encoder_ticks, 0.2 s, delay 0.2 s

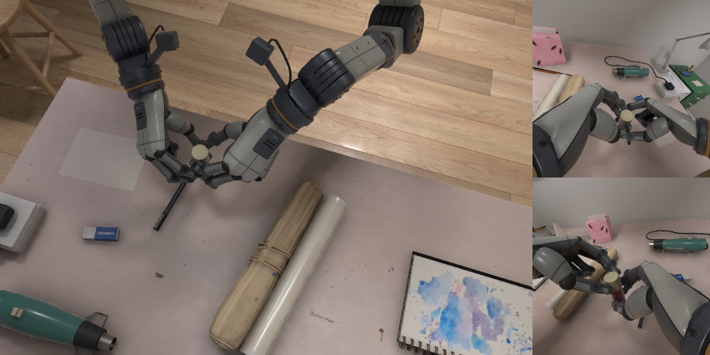R joints 40 33 -52 93 47 -40 64, 528 -3 858, 2 72 -70, 100 -4 -1, 17, tips 15 31 124, 24 63 125, 6 63 125, -10 43 57, -22 42 51. L joints 30 15 -20 95 43 -67 46, 531 11 903, -2 -74 -67, -100 -5 8, 18, tips 16 -30 124, 24 -64 125, 6 -62 125, -10 -43 56, -22 -42 51. Torso joints 541. Camera 794 177 1511, -39 -10 -92, -29 96 2
2507,2423,1453,3107,2585,1591,2776,17,15,31,124,24,63,125,6,63,125,-10,43,57,-22,42,51,2390,2214,1825,3133,2542,1286,2568,18,16,-30,124,24,-64,125,6,-62,125,-10,-43,56,-22,-42,51,541

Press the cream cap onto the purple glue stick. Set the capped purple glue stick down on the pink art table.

2508,2425,1454,3110,2586,1592,2777,2,19,62,110,21,45,118,5,48,118,-10,43,56,-22,42,51,2376,2212,1821,3121,2540,1303,2556,3,19,-63,110,21,-45,118,5,-49,119,-10,-42,56,-21,-42,51,541
